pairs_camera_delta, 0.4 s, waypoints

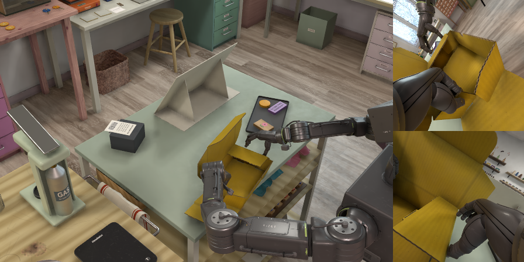R 231 75 1740, -41 71 57, -77 -61 19, 63, tips 8 0 104, 18 76 106, 3 76 105, -10 76 102, -24 78 91. L 86 217 1623, -21 70 68, -57 49 -67, 0, tips 10 -31 103, 18 -41 105, 3 -41 106, -10 -40 102, -23 -42 91. Base. Camera 2027, 1 -78 -62

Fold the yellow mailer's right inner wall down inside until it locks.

R: position x=-8 y=+10 z=-10 rotation rx=+8.0 ry=-14.2 rz=-15.2 grip=-16 thumb thumb_x=+13 thumb_y=+10 thumb_z=+0 index index_x=+0 index_y=+0 index_z=+0 middle middle_x=+0 middle_y=+0 middle_z=+0 ring ring_x=+0 ring_y=+0 ring_z=+0 little little_x=+0 little_y=+0 little_z=+0 | L: position x=+0 y=+5 z=+4 rotation rx=-0.6 ry=+0.5 rz=+0.1 thumb thumb_x=+2 thumb_y=-29 thumb_z=-15 index index_x=-3 index_y=+23 index_z=-13 middle middle_x=+0 middle_y=+3 middle_z=-1 ring ring_x=+0 ring_y=+1 ring_z=+0 little little_x=+0 little_y=+0 little_z=+0 | base forward=+0 left=+0 turn_left=+0.0
